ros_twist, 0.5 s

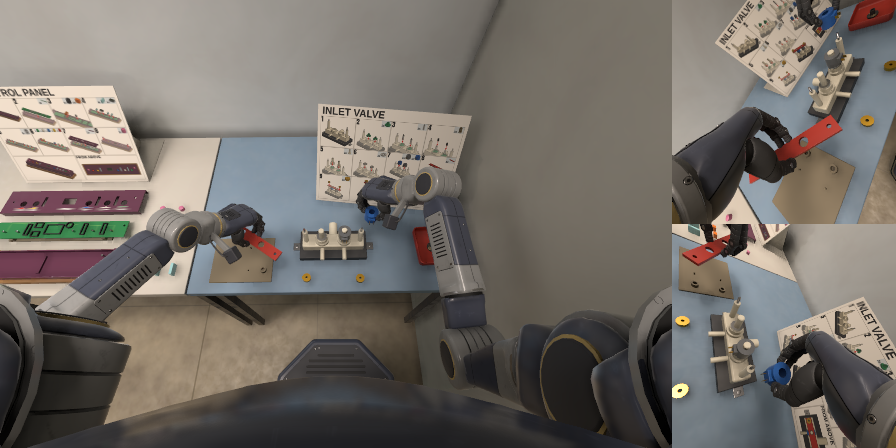R 483 -95 160, 0 0 -100, 65 76 0, 28, tips 16 25 124, 23 68 125, 6 68 126, -10 41 58, -21 39 53. L 419 218 142, 0 0 -100, -83 56 0, 22, tips 14 -26 124, 23 -63 125, 6 -63 125, -10 -43 56, -22 -42 51. Base. Head 0 62. Camera 98 1 817, 47 0 -88, 0 -100 0

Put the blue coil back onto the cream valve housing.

right_twist: {linear: {x: -0.049, y: 0.226, z: 0.001}, angular: {x: 0.02, y: 0.01, z: 0.03}}
right_gripper: {position: 0.013}
right_thumb: {thumb_x: 0.000, thumb_y: 0.000, thumb_z: 0.000}
right_index: {index_x: 0.001, index_y: -0.002, index_z: -0.001}
right_middle: {middle_x: 0.000, middle_y: 0.000, middle_z: 0.000}
right_ring: {ring_x: 0.000, ring_y: 0.004, ring_z: -0.004}
right_little: {little_x: -0.001, little_y: 0.002, little_z: -0.003}
left_twist: {linear: {x: 0.000, y: 0.000, z: 0.000}, angular: {x: 0.00, y: 0.00, z: 0.00}}
left_gripper: {position: 0.008}
left_thumb: {thumb_x: 0.000, thumb_y: 0.000, thumb_z: 0.000}
left_index: {index_x: 0.000, index_y: 0.000, index_z: 0.000}
left_middle: {middle_x: 0.000, middle_y: 0.000, middle_z: 0.000}
left_ring: {ring_x: 0.000, ring_y: 0.000, ring_z: 0.000}
left_little: {little_x: 0.000, little_y: 0.000, little_z: 0.000}
cmd_vel: {linear: {x: 0.000, y: 0.000}, angular: {z: 0.000}}
head: {pan: 0.00, tilt: 0.00}
